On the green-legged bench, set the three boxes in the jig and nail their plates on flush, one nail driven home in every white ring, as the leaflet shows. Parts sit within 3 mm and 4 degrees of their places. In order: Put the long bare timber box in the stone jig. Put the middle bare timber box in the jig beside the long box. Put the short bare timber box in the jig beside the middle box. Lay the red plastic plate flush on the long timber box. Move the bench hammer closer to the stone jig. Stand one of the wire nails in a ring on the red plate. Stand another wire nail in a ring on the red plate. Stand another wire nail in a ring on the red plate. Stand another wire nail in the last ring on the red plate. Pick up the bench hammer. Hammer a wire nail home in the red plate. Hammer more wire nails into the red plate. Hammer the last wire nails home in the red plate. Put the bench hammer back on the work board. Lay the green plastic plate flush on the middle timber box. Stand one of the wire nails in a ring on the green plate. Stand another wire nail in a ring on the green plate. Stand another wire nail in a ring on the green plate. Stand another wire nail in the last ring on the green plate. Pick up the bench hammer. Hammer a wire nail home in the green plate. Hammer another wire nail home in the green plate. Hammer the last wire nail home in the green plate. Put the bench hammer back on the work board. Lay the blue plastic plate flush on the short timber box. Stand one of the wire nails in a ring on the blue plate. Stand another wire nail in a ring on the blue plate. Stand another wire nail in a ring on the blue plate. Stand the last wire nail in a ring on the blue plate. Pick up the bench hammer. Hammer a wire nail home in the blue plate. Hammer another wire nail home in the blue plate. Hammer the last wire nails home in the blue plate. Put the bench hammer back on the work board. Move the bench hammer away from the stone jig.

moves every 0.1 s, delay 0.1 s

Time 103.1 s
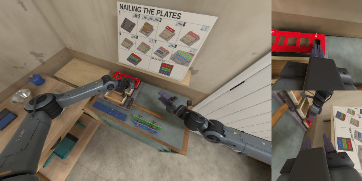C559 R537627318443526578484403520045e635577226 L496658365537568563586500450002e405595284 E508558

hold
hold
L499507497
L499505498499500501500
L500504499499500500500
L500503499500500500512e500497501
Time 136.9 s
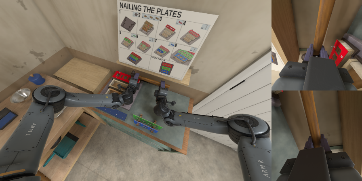C559 R548640350519513597512401511028e601593261 L503636365529514595487599489024e414587289 E508558

hold
hold
hold
hold
R504499505500502500500 L503499509500501500500
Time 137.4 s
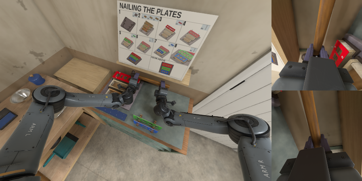C559 R548640350519513597512401511028e601593261 L503636365529514595487599489024e414587289 E508558

R507500510500504500500 L506499517500504500500
R509499515501506500500 L510498525501506500500
R511499518501508501500 L513497530501507500500
R509499515500506501500 L510498525501505500500e511499502
R506499509500504500500 L506498516500503500500
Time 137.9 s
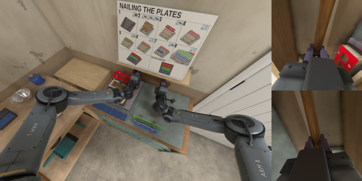C559 R552640356527513595513401509028e599596262 L508636375537514592486599490024e417588289 E508558

R503499504
L499499503
L499498502
R502499501
hold
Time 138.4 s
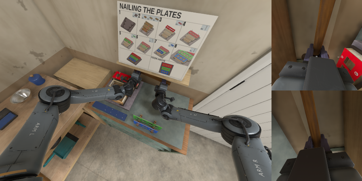C559 R553640358530513594513401510028e598597262 L510636379540515591486599490024e419588290 E508558

hold
R502491502502501503500 L500485503503500502500
R501488501 L500482503
R497509495495501492500 L496525497495500491500
R493530489489501483500 L492564490489500482500e503540491
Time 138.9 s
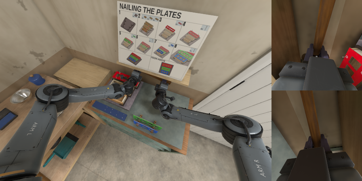C559 R552640357532514594510401511028e598596262 L510637379540515590489599489024e418590289 E508558

R498507496499500498500 L498511496499500498500e502504500
R506473510511500516500 L506443509511500516500e500462509
R502493507502500502500 L503488507501500501500e501494502
R494527493489500484500 L494559493489500483500e503539491
R496511492497500497500 L497519491498500497500e501511498
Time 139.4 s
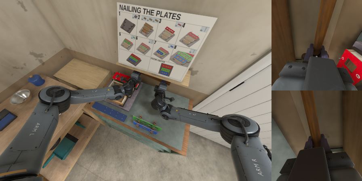C558 R551644356533516593502401516029e596598262 L508647378541516590498599483025e419595287 E508558

R505474506511500517500 L506442505512500517500e500462509
R503491507503500504500 L504485507502500502500e500492502
R496525496490500484500 L496557496489500483500e503540490
R496511493497500497500 L497519492498500497500e502511498
R504475505511500517500 L505442503512500517500e499462509
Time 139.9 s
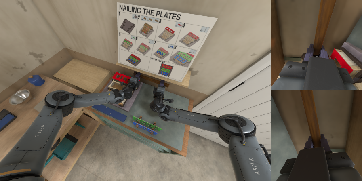C559 R551645356532515593506401514028e596598263 L508645377541515590493599486024e419593289 E508558

R503491507503500503500 L503485505502500502500e499493502
R496524496489500483500 L496558495489500482500e503540490
R497510493497500496500 L498519492498501496500e501511498
R504475504511500517500 L506441504512500517500e499461509
R502492506502500503500 L503485506502500503500e499492502
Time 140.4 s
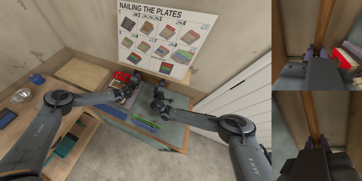C559 R552642356532514594510401511029e596597264 L509640377541515590489599489024e419593289 E508558

R495526496489500483500 L495559496489500482500e504540490
R497511493498500497500 L497519492498500496500e502511498
R505474505511500518500 L506440504511500517500e498460509
R502491507502500503500 L503485506502500502500e499492502
R495526495489500482500 L495559496489500482500e503541490
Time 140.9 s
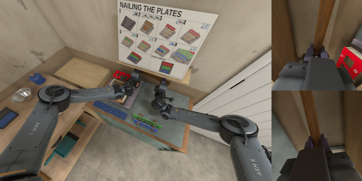C559 R552641358532513594512401510028e597598261 L509637379540514591488599490024e419589289 E508558

R497511492497500496500 L498520492498500496500e503512498
R505474505511500518500 L506439504512500517500e500460510
R502491507503499504500 L503485506501500502500e498492502
R495527495489500482500 L495561496488500481500e502542489
R497511492497500496500 L498520492498500496500e503512498
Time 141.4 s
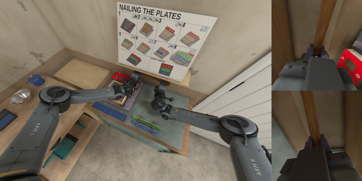C558 R552643358532514594507401513029e597598261 L509642379541515590493599486024e418589288 E508558

R505473505512500518500 L506438503512500518500e499458510
R503492507502500503500 L503485506502500502500e499493502
R495527495488500482500 L495562495489500481500e504544489
R496511492497500496500 L498520492498500496500e503512498
R505473505512500519500 L506437504512500518500e498458510
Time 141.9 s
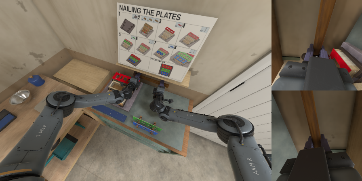C559 R551646356532515593506401514028e595598263 L508646377541515590493599487025e420593289 E508558

R503491507502500503500 L504484506501500502500e500492503
R496527495488500482500 L495562495488500481500e503544489
R497511492497500496500 L498520491498500496500e501513497
R504473505512500518500 L506437503513500518500e499458510
R502491507502500503500 L503484506502500502500e499492502
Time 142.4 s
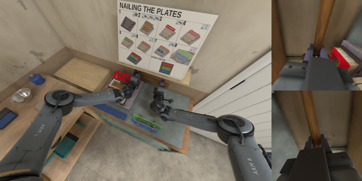C559 R552641357531512594516402508029e597598263 L509636378539514591484598492024e419587291 E508558

R495528495488500482500 L495563496488500481500e504544489
R497512492497500496500 L498521492498500496500e503512498
R505472505512500519500 L507436503513500518500e499457510
R503491507502500503500 L503484505502500502500e500492503
R495528495488500481500 L495564495488500480500e504545489
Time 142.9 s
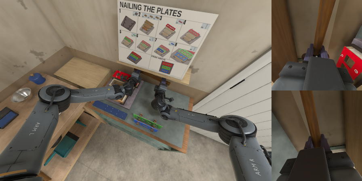C559 R553640358531511594517402506029e597598262 L510633379539513591483598493025e419587290 E508558

R496512492497500496500 L498521492498501496500e501514497
R505472505512500519500 L506435504512500518500e497458510
R503490507502500503500 L503484506502500502500e499492502
R496528495488500481500 L495564495488500480500e505545489
R497512492497500496500 L497521491498500495500e503513498
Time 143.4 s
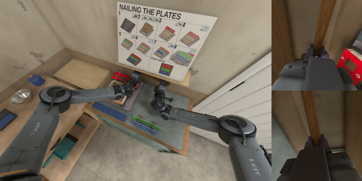C558 R551646357533515593502401515029e594600262 L508649378542516589497599484024e419596287 E508558

R505472505512500519500 L506436504513500518500e498458510
R502490507502500504500 L503483507502500502500e499492502
R495529494487500481500 L494567495487500479500e504546488
R497518487493500490500 L495540487493500490500e501526494
R505479499507500511500 L503458498507500511500e497472508
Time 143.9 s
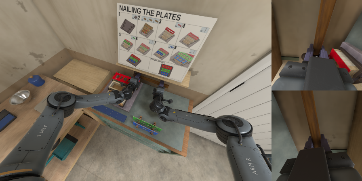C559 R551647355533516593503401515029e595599263 L508648377542515589496599485025e420596288 E508558

R508472511508500511500 L506451509507499511500
L504474511
R501498501
hold
hold
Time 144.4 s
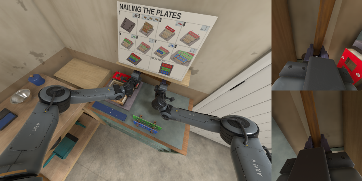C559 R553640358531513594513401509028e598598262 L510636379540514591486599491024e419588290 E508558

L500497504501500500500
R501499502
hold
hold
R501500500
